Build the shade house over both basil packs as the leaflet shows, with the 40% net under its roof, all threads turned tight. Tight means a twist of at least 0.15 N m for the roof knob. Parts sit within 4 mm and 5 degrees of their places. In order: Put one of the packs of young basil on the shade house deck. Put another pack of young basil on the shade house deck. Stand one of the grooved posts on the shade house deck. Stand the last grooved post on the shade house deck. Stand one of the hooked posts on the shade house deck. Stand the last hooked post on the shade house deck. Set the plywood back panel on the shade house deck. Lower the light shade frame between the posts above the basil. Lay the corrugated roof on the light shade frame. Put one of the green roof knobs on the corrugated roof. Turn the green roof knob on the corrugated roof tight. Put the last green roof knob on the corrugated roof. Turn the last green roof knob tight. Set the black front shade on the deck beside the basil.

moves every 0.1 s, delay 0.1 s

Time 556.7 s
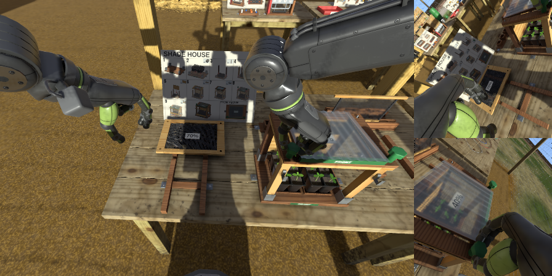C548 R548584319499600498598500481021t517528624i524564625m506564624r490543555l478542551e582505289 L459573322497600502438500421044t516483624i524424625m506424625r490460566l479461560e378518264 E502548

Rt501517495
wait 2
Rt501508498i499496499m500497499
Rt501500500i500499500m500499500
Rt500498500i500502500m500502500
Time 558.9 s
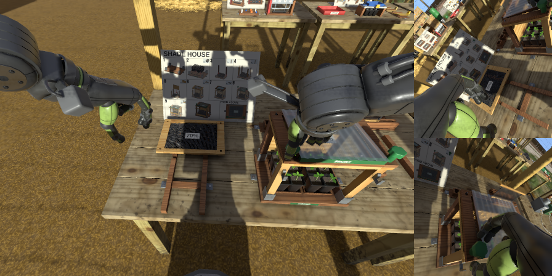C548 R548583319499600498552502585041t515518624i524575625m507575625r490540566l479539560e601508277 L459572322497600502438500421044t516483624i524424625m506424625r490460566l479461560e378518264 E502548

R500500498500451502500
R500500498500453502500
R500500499500456501500e528529473
R499499499500458501500
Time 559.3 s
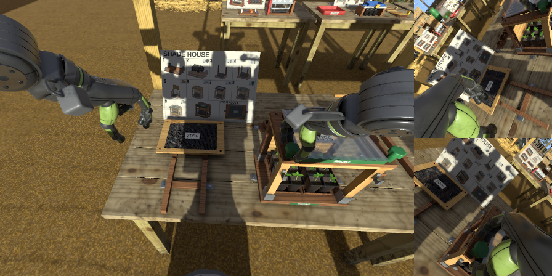C548 R547583319500600498483502599041t515518624i524575625m507575625r490540566l479539560e619521264 L459572322497600502438500421044t516483624i524424625m506424625r490460566l479461560e378518265 E502548

R498499499500458502500
R499500499500459502500e511527495
R500500499500459501500e508531504
R500500499500458501500e503530512
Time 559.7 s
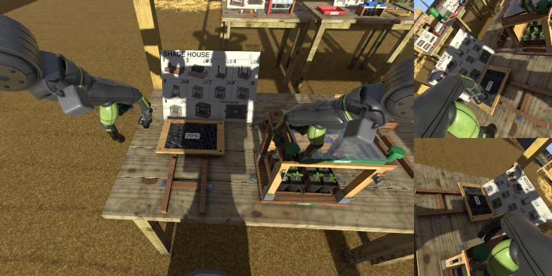C548 R547584319500600498429501570041t515518624i524575625m507575625r490540566l479539560e625531258 L459573322497600502438500421044t516483624i524424625m506424625r490460566l479461560e378518265 E502548

R500499499500467502500
R499499499501483501500
R499499498
R499499498500500500500
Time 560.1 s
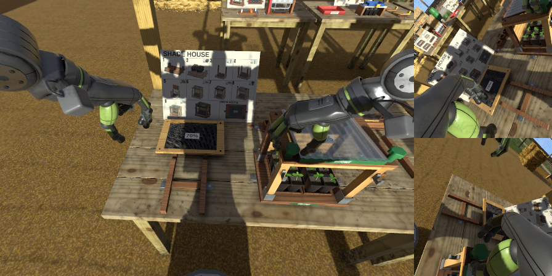C548 R547584319499600499408500538041t515518624i524575625m507575625r490540566l479539560e625539262 L459572322497600502438500421044t516483624i524424625m506424625r490460566l479461560e378518264 E502548

hold
Rt500512500i499489500m500489500
hold
Rt500512500i500488500m500488500
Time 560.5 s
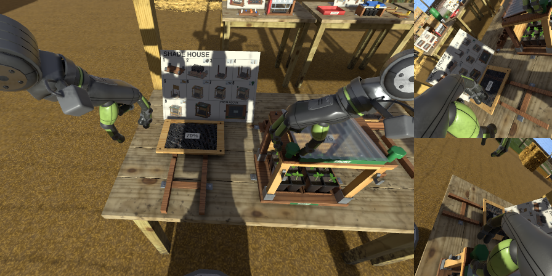C548 R547584319499600498408500539030t515524625i524569625m507569625r490540566l479539560e626539262 L459572322497600502438500421044t516483624i524424625m506424625r490460566l479461560e378518264 E502548

Rt500502499i500501500m500501500
Rt501510497i500500499m499499498r500500498l500500498
Rt502519493i499496497m499494496r500500497l501500497
R499499499t502524492i499492497m499491496r500500497
